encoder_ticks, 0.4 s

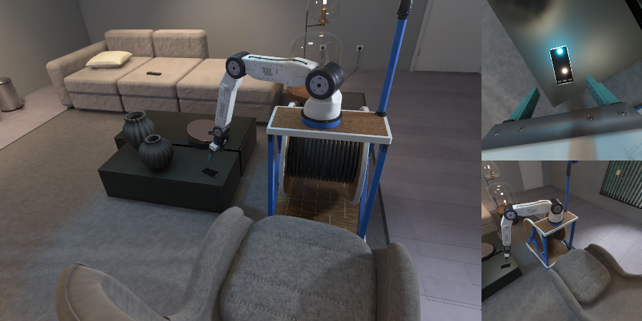R joints 109 83 81 -2 -4 2, 15 -660 423, -11 -33 -94, -94 33 0, 90. Camera 1518 -35 1491, -79 -24 -57, -25 97 -5
3292,2997,2965,2024,2002,2070,90

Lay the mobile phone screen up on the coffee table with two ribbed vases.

done
